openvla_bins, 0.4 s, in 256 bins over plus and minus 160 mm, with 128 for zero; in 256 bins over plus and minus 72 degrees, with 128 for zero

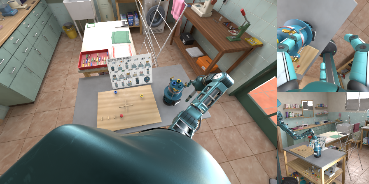R 378 14 724, 0 54 84, 20 83 -53, 130, tips 0 -74 152, 63 36 152, -63 37 153. Base. Head 34 57. Camera 899, 0 -54 -84

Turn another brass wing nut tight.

112 118 135 128 128 128 221 128 128 129 128 128 128 128 128 128 128 128 128 128 128
